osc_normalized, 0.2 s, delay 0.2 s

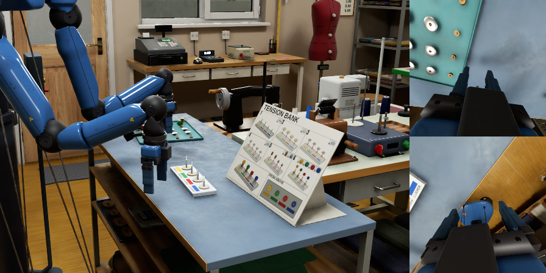R 555 -139 102, 0 0 -100, 0 -100 0, 94. L 356 498 75, 3 3 -100, 64 -77 0, 39. Base. Camera 1058 -1391 652, -26 92 -29, 96 27 1

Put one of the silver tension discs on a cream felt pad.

[0.000, 0.000, 0.000, 0.000, 0.000, 0.000, -1.00, -0.146, 0.222, -0.029, -0.011, 0.014, -0.023, 0.16, 0.000, 0.000, 0.000]
